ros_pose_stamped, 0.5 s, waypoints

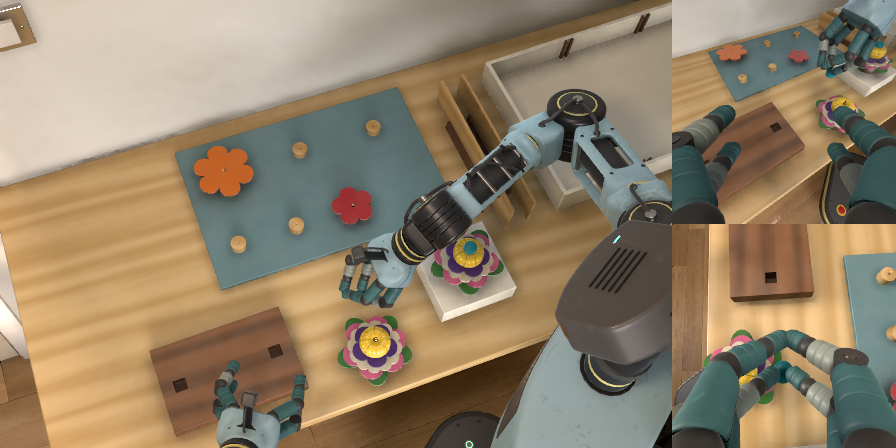R 418 -25 137, 34 42 -84, 79 -62 1, 0, tips 19 -2 130, 19 7 131, -19 9 130, -19 -11 130. L 429 202 210, 33 -80 -50, -92 -38 0, 81, tips 19 49 131, 19 -49 131, -19 -49 131, -19 49 131. Base. Camera 150 486 1476, 24 -39 -89, -82 -56 3
right_pose: {position: {x: 0.4177, y: -0.0247, z: 0.1373}, orientation: {x: -0.862, y: -0.419, z: -0.259, w: 0.120}}
right_gripper: {position: 0.0000}
right_thumb: {thumb_x: 0.0186, thumb_y: -0.0023, thumb_z: 0.1301}
right_index: {index_x: 0.0186, index_y: 0.0072, index_z: 0.1307}
right_middle: {middle_x: -0.0186, middle_y: 0.0091, middle_z: 0.1299}
right_ring: {ring_x: -0.0186, ring_y: -0.0114, ring_z: 0.1299}
left_pose: {position: {x: 0.4292, y: 0.2015, z: 0.2097}, orientation: {x: 0.719, y: -0.480, z: 0.417, w: 0.279}}
left_gripper: {position: 0.0811}
left_thumb: {thumb_x: 0.0186, thumb_y: 0.0486, thumb_z: 0.1313}
left_index: {index_x: 0.0186, index_y: -0.0487, index_z: 0.1312}
left_middle: {middle_x: -0.0186, middle_y: -0.0486, middle_z: 0.1310}
left_ring: {ring_x: -0.0186, ring_y: 0.0492, ring_z: 0.1311}
base: {forward: 0.0000, left: 0.0000, turn_left: 0.000}

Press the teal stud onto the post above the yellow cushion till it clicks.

right_pose: {position: {x: 0.3651, y: 0.0118, z: 0.1133}, orientation: {x: -0.830, y: -0.481, z: -0.245, w: 0.142}}
right_gripper: {position: 0.0004}
right_thumb: {thumb_x: 0.0186, thumb_y: 0.0180, thumb_z: 0.1172}
right_index: {index_x: 0.0186, index_y: -0.0242, index_z: 0.1092}
right_middle: {middle_x: -0.0186, middle_y: -0.0193, middle_z: 0.1114}
right_ring: {ring_x: -0.0186, ring_y: 0.0171, ring_z: 0.1124}
left_pose: {position: {x: 0.4292, y: 0.2018, z: 0.2096}, orientation: {x: 0.719, y: -0.480, z: 0.417, w: 0.279}}
left_gripper: {position: 0.0815}
left_thumb: {thumb_x: 0.0186, thumb_y: 0.0488, thumb_z: 0.1313}
left_index: {index_x: 0.0186, index_y: -0.0488, index_z: 0.1315}
left_middle: {middle_x: -0.0186, middle_y: -0.0481, middle_z: 0.1317}
left_ring: {ring_x: -0.0186, ring_y: 0.0486, ring_z: 0.1308}
base: {forward: 0.0001, left: -0.0001, turn_left: 0.000}
